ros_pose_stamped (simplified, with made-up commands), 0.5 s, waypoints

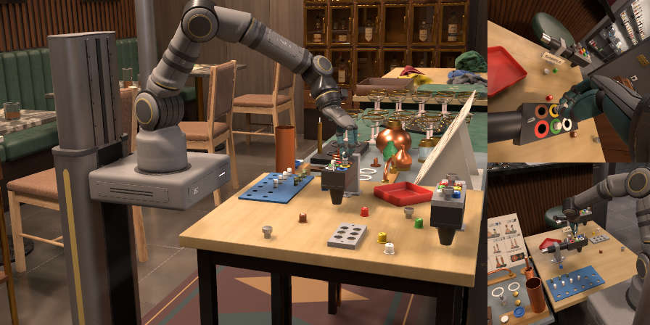R 532 66 133, 0 0 -100, 76 -65 0, 5, tips 12 29 105, 21 46 106, 6 48 106. Base. Camera 857 -1341 488, -38 89 -25, 92 38 -3
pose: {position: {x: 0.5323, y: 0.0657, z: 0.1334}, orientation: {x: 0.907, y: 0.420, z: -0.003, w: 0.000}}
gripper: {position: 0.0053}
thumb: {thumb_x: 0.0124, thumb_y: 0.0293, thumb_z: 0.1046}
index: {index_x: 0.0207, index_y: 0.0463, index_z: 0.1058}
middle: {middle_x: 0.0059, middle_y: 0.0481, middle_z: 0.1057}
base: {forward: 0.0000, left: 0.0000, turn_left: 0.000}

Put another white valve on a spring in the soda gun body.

pose: {position: {x: 0.5311, y: 0.0656, z: 0.1278}, orientation: {x: 0.907, y: 0.420, z: -0.001, w: 0.001}}
gripper: {position: 0.0000}
thumb: {thumb_x: 0.0132, thumb_y: 0.0355, thumb_z: 0.1029}
index: {index_x: 0.0194, index_y: 0.0438, index_z: 0.1052}
middle: {middle_x: 0.0056, middle_y: 0.0450, middle_z: 0.1045}
